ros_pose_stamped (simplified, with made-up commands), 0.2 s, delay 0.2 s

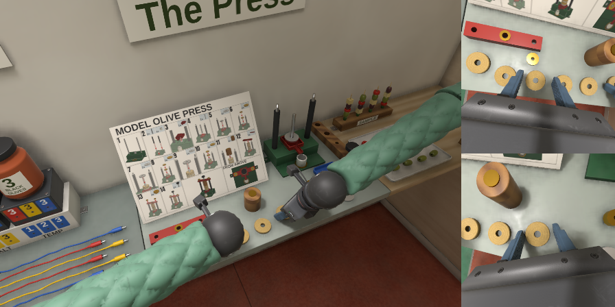R 649 -1 17, 46 19 -87, 39 -92 1, 57. L 630 225 54, 50 -3 -86, -5 -100 0, 58. Base. Camera 238 300 725, 69 -24 -69, -38 -92 -6
right_pose: {position: {x: 0.6490, y: -0.0009, z: 0.0173}, orientation: {x: -0.947, y: -0.194, z: -0.253, w: 0.049}}
right_gripper: {position: 0.0569}
left_pose: {position: {x: 0.6296, y: 0.2250, z: 0.0544}, orientation: {x: 0.965, y: -0.025, z: 0.261, w: 0.008}}
left_gripper: {position: 0.0578}
base: {forward: 0.0000, left: 0.0000, turn_left: 0.000}

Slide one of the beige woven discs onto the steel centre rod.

right_pose: {position: {x: 0.6494, y: 0.0007, z: 0.0170}, orientation: {x: -0.947, y: -0.194, z: -0.253, w: 0.048}}
left_pose: {position: {x: 0.6298, y: 0.2250, z: 0.0543}, orientation: {x: 0.965, y: -0.025, z: 0.261, w: 0.008}}
base: {forward: 0.0000, left: 0.0000, turn_left: 0.001}
